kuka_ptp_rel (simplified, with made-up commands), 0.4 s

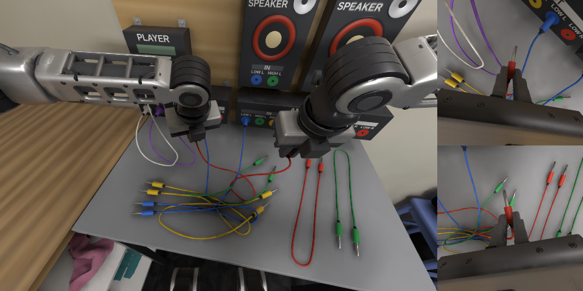R joints 108 50 -103 136 83 -81 87, 353 -153 952, 28 0 -96, 0 -100 0, 12. L joints 92 25 -96 111 70 -90 104, 437 64 912, 34 10 -94, 29 -96 0, 12. Torso joints 373. Base. Head 0 49. Camera 118 0 1243, 66 0 -75, 0 -100 0

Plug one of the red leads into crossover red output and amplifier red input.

R: PTP_REL {A1 -2.10, A2 2.57, A3 -4.13, A4 -2.63, A5 -8.97, A6 2.61, A7 0.55}
R: GRIP(0.0)
L: PTP_REL {A1 1.36, A2 -1.47, A3 -1.98, A4 -0.51, A5 -4.25, A6 6.17, A7 -11.78}
L: GRIP(0.1)
